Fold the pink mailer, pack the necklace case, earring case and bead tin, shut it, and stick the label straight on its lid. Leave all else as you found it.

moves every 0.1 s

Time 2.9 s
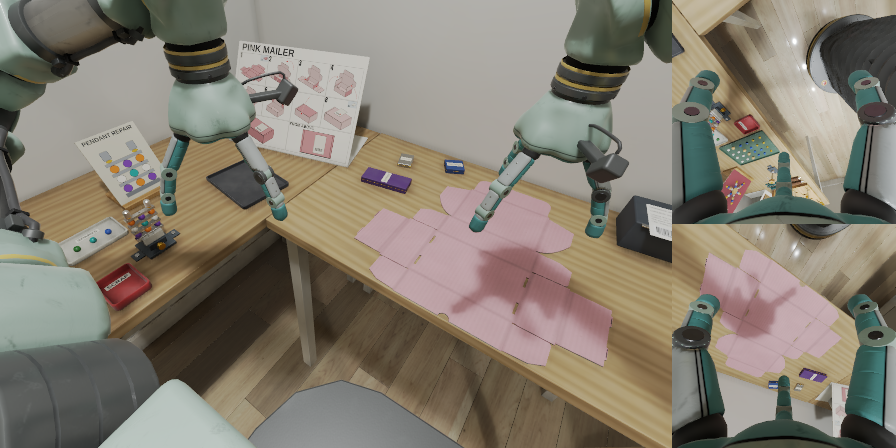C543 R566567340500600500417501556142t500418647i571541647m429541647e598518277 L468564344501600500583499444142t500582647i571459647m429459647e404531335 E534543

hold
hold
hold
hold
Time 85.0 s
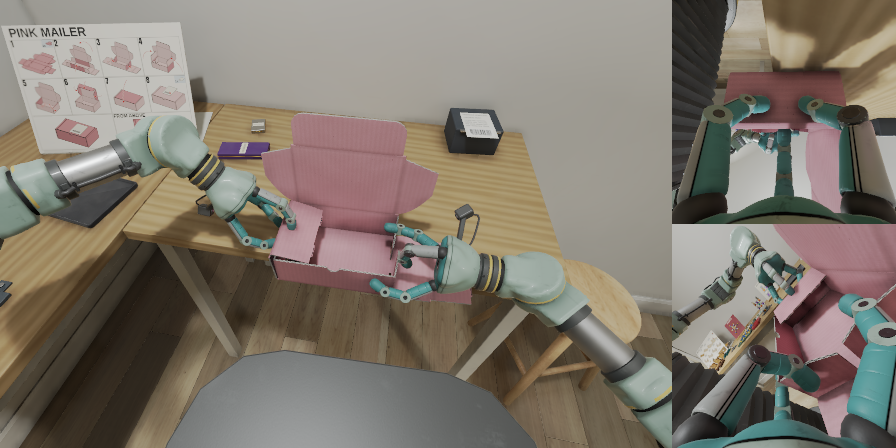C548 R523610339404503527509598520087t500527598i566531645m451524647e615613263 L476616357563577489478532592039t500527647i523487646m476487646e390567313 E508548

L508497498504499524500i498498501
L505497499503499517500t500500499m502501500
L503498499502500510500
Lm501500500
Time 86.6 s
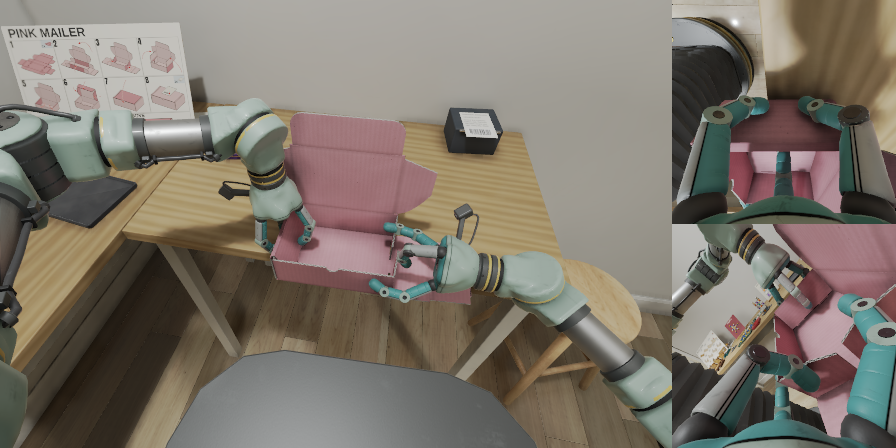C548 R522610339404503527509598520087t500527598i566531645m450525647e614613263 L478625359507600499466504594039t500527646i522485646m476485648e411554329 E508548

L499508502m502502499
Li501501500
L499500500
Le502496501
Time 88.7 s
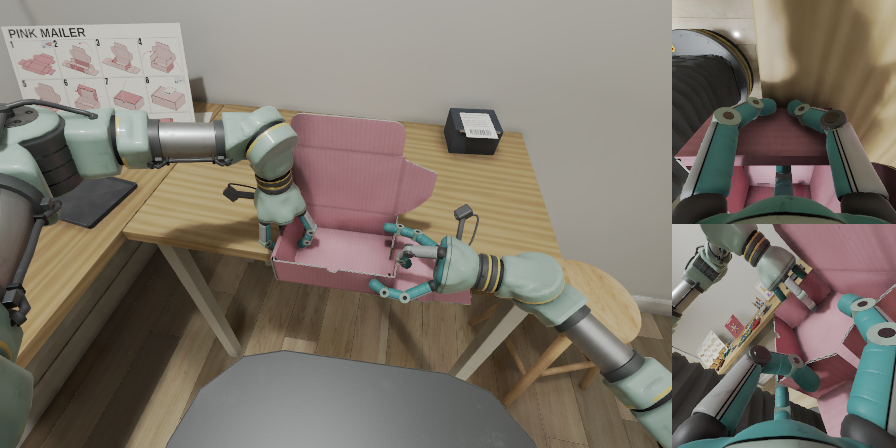C548 R522610339404503527509598520088t500527598i566531645m450525647e615613262 L477627360502600500465501594025t500513649i517491647m475485647e414553330 E508548

Lt500492496i494503498m506504498
Lt500483490i482510490m519512491
Lt500475483i472516480m530518482
L502499499t500476483i475514480m528517481
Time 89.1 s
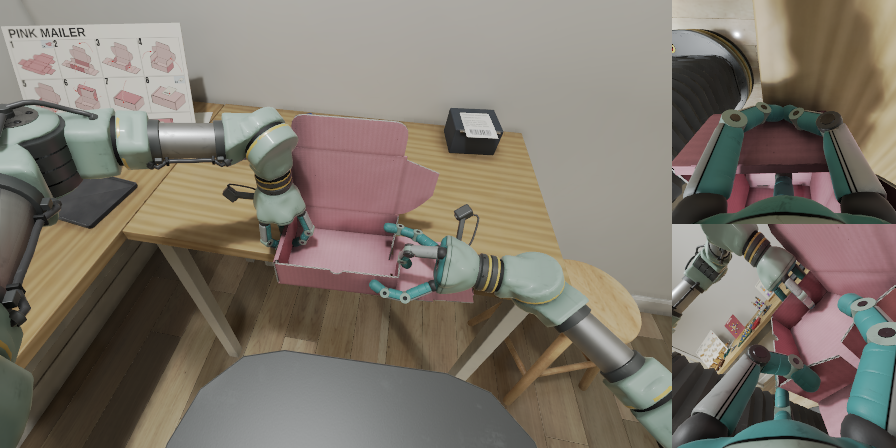C548 R523610339404503527509598520088t500527598i566531645m450525646e615613262 L477627360502600500465501594006t500505645i507496642m484490644e414553330 E508548

Lt500478485i479513483m524514484
Lt500478485
Lm523514484
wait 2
L502500499
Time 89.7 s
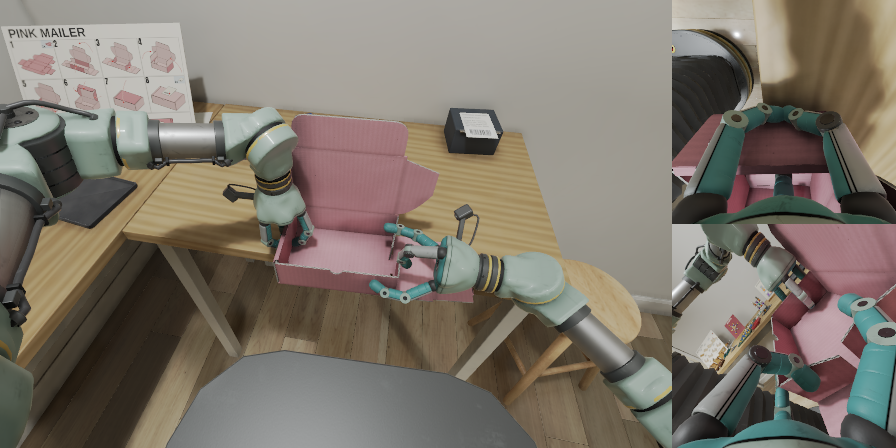C548 R523610339404503527509598520088t500527598i566531645m450525646e615613262 L477627360502600500465501594003t500505645i505496641m486491643e414553330 E508548

R500506499 L502501499
R497504500
R493502500
R492497500
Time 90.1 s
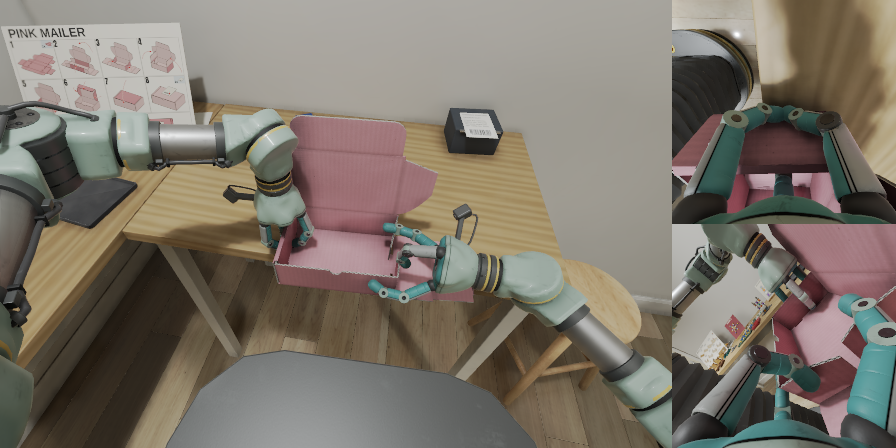C548 R522610339404503527509598519089t500527598i566532645m450525646e614613263 L477628360502600500465501594003t500505645i505496641m486491643e414554330 E508548

R493491499
R498482496
R503473492
R510465489t500500501i495492505m495506501 Lt500480487i482511486m521513487
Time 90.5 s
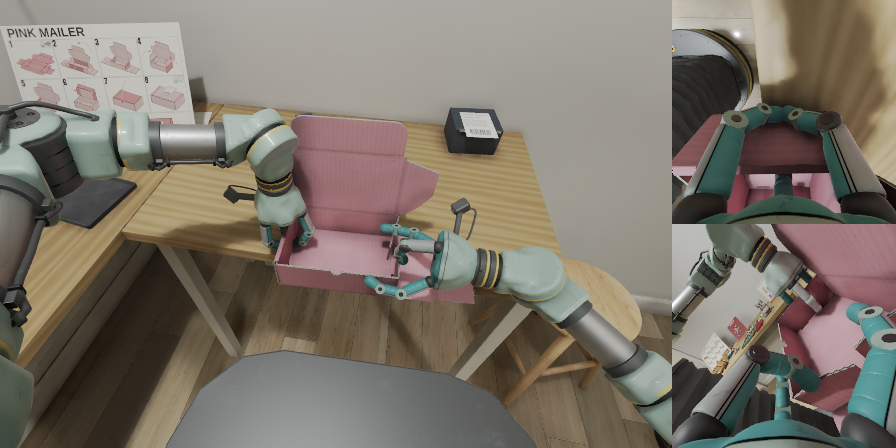C548 R520605338404504527508598516091t500527598i564545644m451526647e616611263 L477628359502600500465501594003t500504644i505496641m486491643e414554330 E508548

R513463488i498491503m495505500 Lt500485491i487508491m515510491
R511473491t500501502i499493502
Rt500501502
R501495498t500501503i501500500
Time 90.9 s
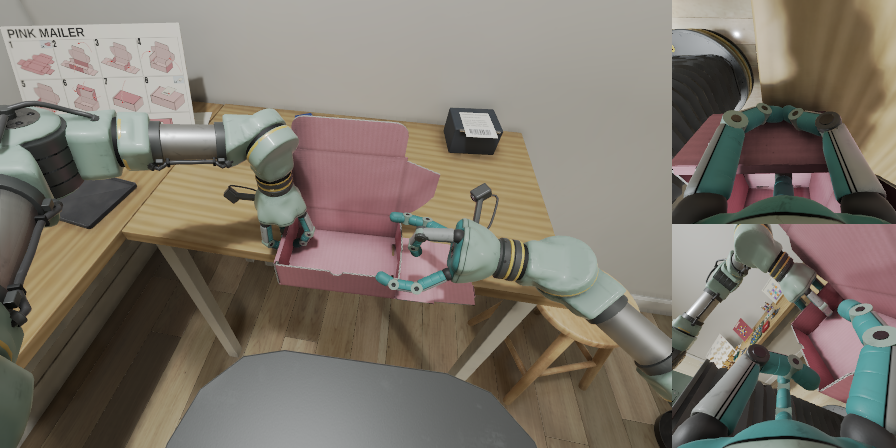C548 R524595335404504527508598516092t500528600i562536647m446530647e621605263 L477628359502600500465501594004t500505645i505496642m485491643e414554330 E508548

Rt500500501
Rt500499497
Rt500499497
Rt500499497
hold
L499499498
hold
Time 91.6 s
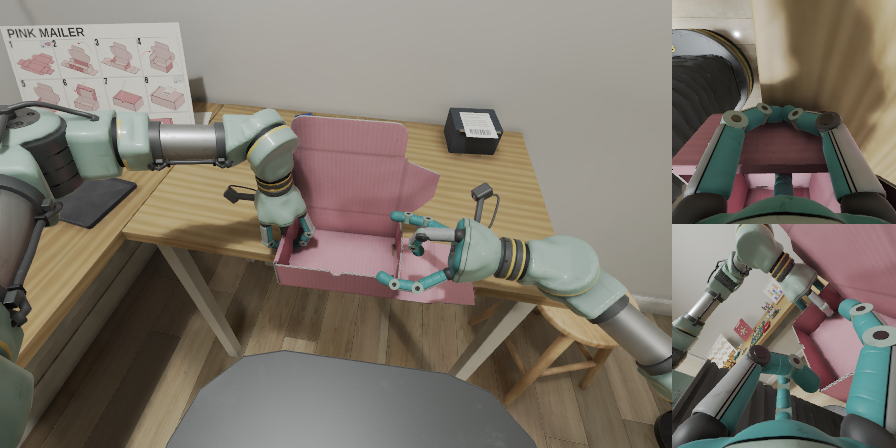C548 R524595335404503527508598516092t500527598i563536647m446531647e621605263 L477628359502600500465501594004t500505645i505496642m485491643e414554330 E508548

hold
Rt500500501 L499499499
Lt500483490i486509490m517511490
Rt500500502 Lt500485490i487508491m515510491
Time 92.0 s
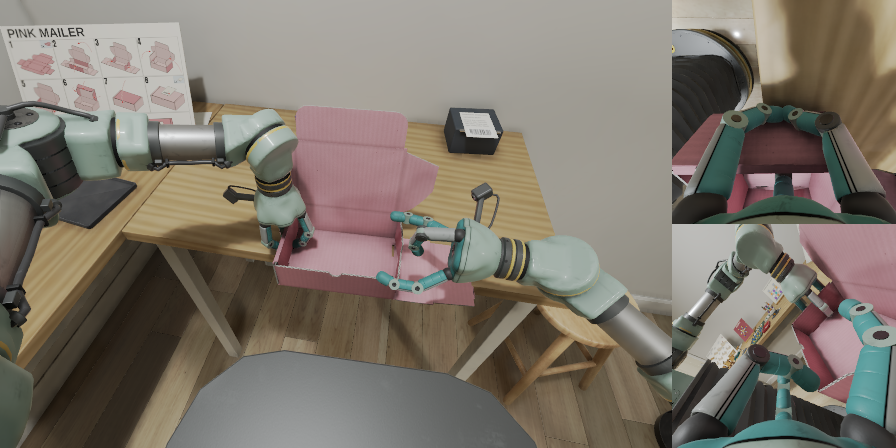C548 R524595335404503527508598516092t500527598i563536647m446531647e621605263 L477628359502600500465501594004t500504645i505496642m485490643e413554330 E508548

Rt500501502i488493502m496503501
Ri483490503m487508497
Ri484491502m484510495 Li487509491
Rt500499497i483490500m484510494
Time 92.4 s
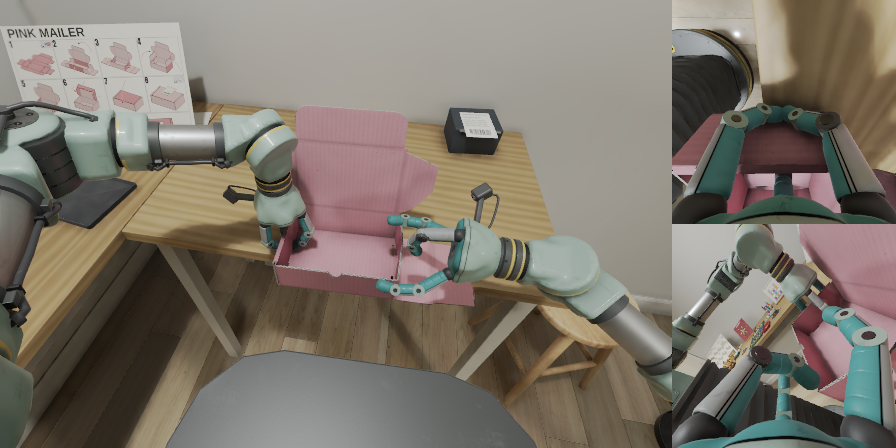C548 R524595335404503527508598516089t500528600i549528649m436537645e621605263 L477628359502600500465501594004t500504645i505496642m485490644e413554330 E508548

Ri483490499m484509493
Ri483491498m486508493
Ri484491497m489506494
Ri484491496m492505496
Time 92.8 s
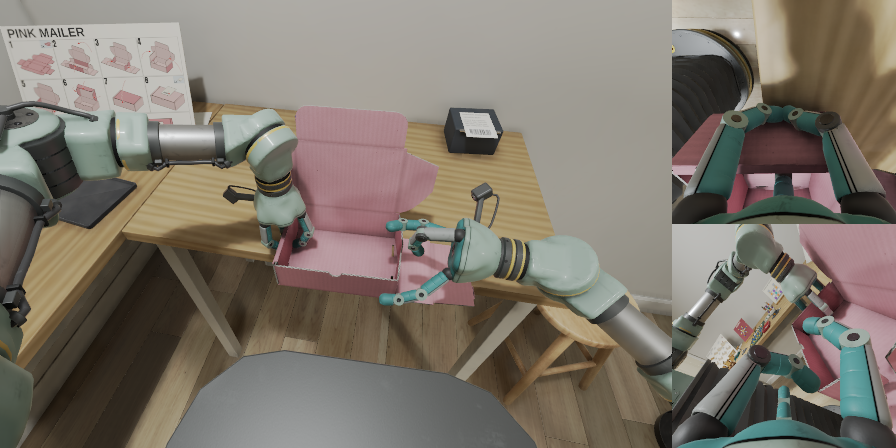C548 R524595335404503527508598516087t500527597i528517647m418547637e621605263 L477628359502600500465501594004t500504645i505496642m485490644e413554330 E508548

Ri485491494m494504496
Rt500500501i485491494m494503497
Ri486492492m495503497
Ri486492491m495502497
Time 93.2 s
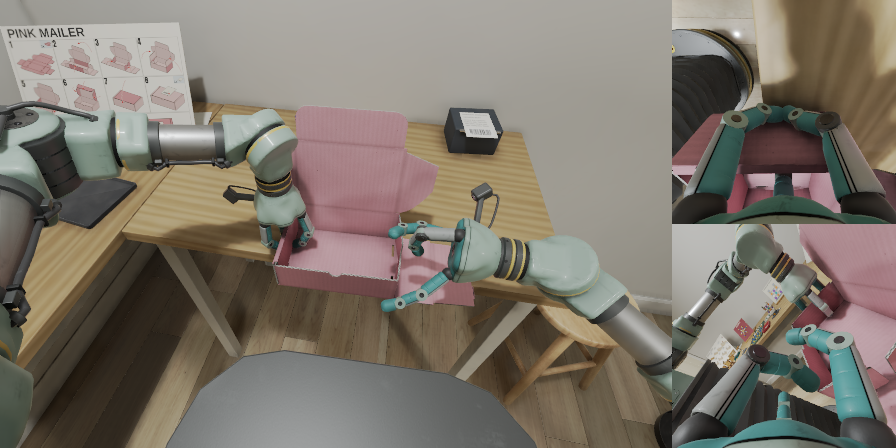C548 R524595335404503527508598516079t500527598i510506640m410552633e621605263 L477628359502600500465501594004t500504645i505496642m485490644e413554330 E508548

Rt500501501i487492490m495503496
Rt500501501i488493489m495503496
R499498500496502499500t500501502i489493489m496503497 L500499500
R499497502491506496500t500500502i490494490m496502497e516474509 L500499501500501500500
